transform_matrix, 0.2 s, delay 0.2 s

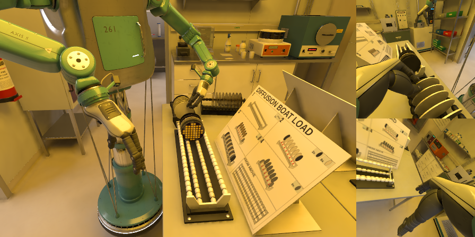R 487 -274 212, 0 0 -100, 100 0 0, 96, tips 15 -12 123, 21 106 124, 4 106 125. L 292 225 108, -41 -42 -81, -73 68 2, 0, tips 15 -40 125, 21 -52 126, 4 -53 124. Base. Camera 818 -456 517, -57 65 -50, 75 66 1
right matrix: 0.000 1.000 0.000 0.487 1.000 0.000 0.000 -0.274 0.000 0.000 -1.000 0.212; gripper: 0.096; thumb: 0.015 -0.012 0.123; index: 0.021 0.106 0.124; middle: 0.004 0.106 0.125
left matrix: -0.545 -0.732 -0.409 0.292 -0.600 0.682 -0.419 0.225 0.585 0.017 -0.811 0.108; gripper: 0.000; thumb: 0.015 -0.040 0.125; index: 0.021 -0.052 0.126; middle: 0.004 -0.053 0.124
base: 0.000 0.000 0.000

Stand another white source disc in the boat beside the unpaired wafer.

right matrix: 0.001 1.000 0.000 0.487 1.000 -0.001 0.000 -0.274 0.000 0.000 -1.000 0.212
left matrix: -0.547 -0.770 -0.329 0.294 -0.599 0.634 -0.489 0.227 0.585 -0.070 -0.808 0.144; thumb: 0.016 -0.050 0.121; index: 0.021 -0.046 0.123; middle: 0.004 -0.052 0.124
